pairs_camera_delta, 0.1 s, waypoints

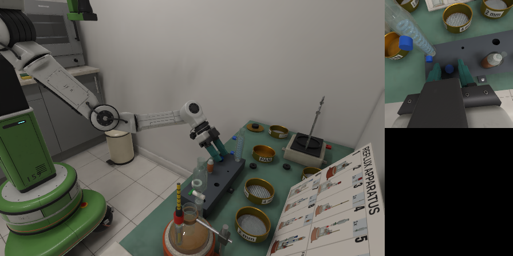R 119 115 823, 56 83 -2, -57 37 -73, 44. Base. Camera 553, 2 -88 -47

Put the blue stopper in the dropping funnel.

position x=+3 y=+5 z=+0 rotation rx=-0.3 ry=-0.1 rz=-0.3 grip=-40 | base forward=+0 left=+1 turn_left=+0.0
